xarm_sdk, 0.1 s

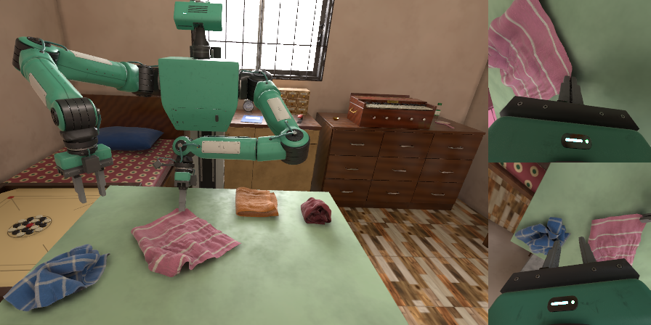R 673 -199 955, 1 0 -100, -77 64 -1, 37. L 495 -14 805, 45 0 -89, -89 -10 -45, 2. Base. Camera 1265 176 1320, -92 2 -40, 0 100 4
right.set_servo_cartesian([673.0, -199.0, 954.8, -179.6, 0.4, -129.6])
right.set_gripper_position(288)
left.set_servo_cartesian([494.7, -14.3, 804.6, -153.3, -2.6, -85.1])
left.set_gripper_position(15)
base.move(0.0, 0.0, 0.0)

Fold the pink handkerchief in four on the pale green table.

right.set_servo_cartesian([673.1, -199.2, 954.6, -179.6, 0.4, -129.6])
left.set_servo_cartesian([494.7, -15.0, 802.9, -149.9, -3.0, -85.7])
left.set_gripper_position(131)
base.move(0.0, -0.1, 0.0)
